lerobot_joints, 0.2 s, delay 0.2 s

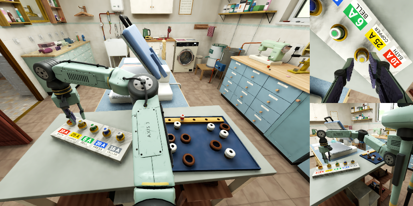R joints 0 111 -88 80 111 -95 54, 652 381 108, 0 0 -100, -45 89 0, 31. Torso joints 580. Base. Camera 243 -1 504, 80 -1 -60, -1 -100 0
{"j1.pos": 0.4, "j2.pos": 111.0, "j3.pos": -88.4, "j4.pos": 79.8, "j5.pos": 110.6, "j6.pos": -95.1, "j7.pos": 53.7, "grip.pos": 25, "t1.pos": 580.3, "forward.pos": 0.0, "left.pos": 0.0, "turn_left.pos": 0.0}

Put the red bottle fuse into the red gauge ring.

{"j1.pos": 10.0, "j2.pos": 115.3, "j3.pos": -83.7, "j4.pos": 84.1, "j5.pos": 114.8, "j6.pos": -98.2, "j7.pos": 50.5, "grip.pos": 30, "t1.pos": 579.1, "forward.pos": 0.0, "left.pos": 0.0, "turn_left.pos": 0.0}
